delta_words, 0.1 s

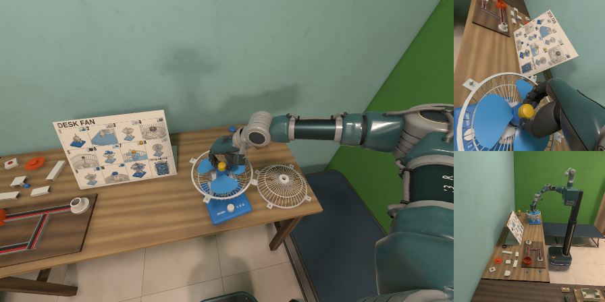R -17 518 384, -1 100 -1, -92 0 40, 23, tips 15 28 124, 23 67 126, 6 65 125, -10 41 57, -22 41 51. Base. Camera 725, 0 75 66, 100 0 0

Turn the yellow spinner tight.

R left 1 near 2 cw 16 close 15t503507498i500495498m500497499r499502499l500500500 B500500500
